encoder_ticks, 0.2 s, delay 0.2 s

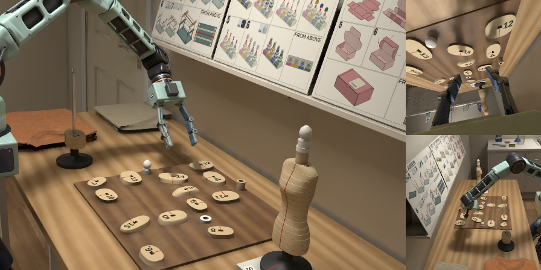R joints -31 56 -17 80 -30 65 -53, 578 4 127, -1 -70 -72, 100 -1 -1, 70. Torso joints 393. Base. Camera -115 -1189 634, 51 79 -33, 85 -52 7
1697,2684,1851,2961,1708,2791,1440,70,393,0,0,2048

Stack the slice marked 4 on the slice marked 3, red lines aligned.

1766,2792,1856,2834,1705,2767,1405,70,394,0,0,2048
